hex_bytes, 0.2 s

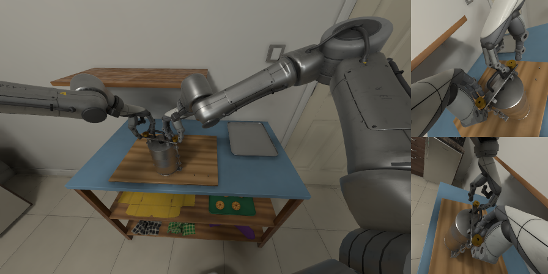R -121 342 431, -1 100 -1, -80 0 60, 30, tips 15 27 134, 26 72 135, 7 75 135, -11 45 68. L -253 343 463, -1 100 0, -56 -1 -83, 33, tips 15 -27 134, 26 -74 135, 7 -77 135, -11 -44 68. Base. Head -14 38. Camera 551, 0 62 79, 100 0 0

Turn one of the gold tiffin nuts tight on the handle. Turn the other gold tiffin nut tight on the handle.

7FF7FC7EE800800800B1B8008008007FD80D7FD7F47FE8008007FD8117FE7FF7F9800800800B0E7FF7FA80D8008008008008008008007FF80C800800800800800
